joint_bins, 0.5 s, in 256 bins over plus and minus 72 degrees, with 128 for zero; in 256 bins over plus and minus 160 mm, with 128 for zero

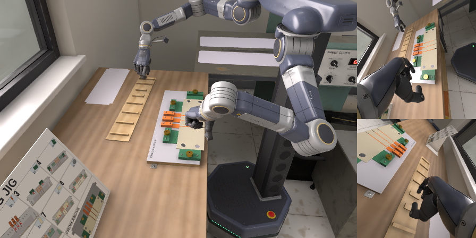R joints 55 83 -105 65 127 -59 -76, 539 -281 913, 0 0 -100, 33 94 0, 16, tips 17 25 107, 17 68 108, 7 44 74, -10 40 66, -22 39 60. L joints 80 58 -67 99 93 -97 -59, 390 298 996, 0 0 -100, -25 97 0, 25, tips 16 -19 107, 16 -74 108, 6 -44 74, -10 -40 66, -21 -39 59. Torso joints 619. Base. Camera 589 978 1578, -14 -79 -60, -99 17 1

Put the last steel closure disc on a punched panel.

129 123 133 91 133 113 110 42 128 128 128 128 128 128 128 128 128 128 128 128 128 128 128 128 128 128 128 128 128 128 66 128 128 128 128 128 128 128 128 128 128 128 128 128 128 128 129 128 128 128
